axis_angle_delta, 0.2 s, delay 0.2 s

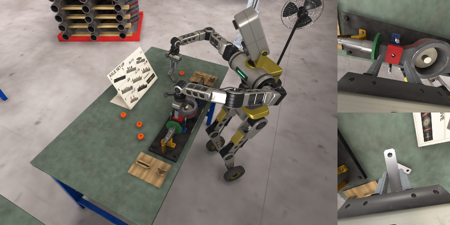R 359 -490 970, 6 -2 -100, 61 -79 5, 30. L 516 11 993, 1 0 -100, -73 -69 0, 58. Base. Camera 878 791 1933, -24 -63 -74, -94 35 1

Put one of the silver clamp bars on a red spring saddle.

right position: -1.1 10.2 2.5; rotation: 0.25 0.20 0.95 31.9; gripper: 2.0
left position: 0.0 0.0 0.0
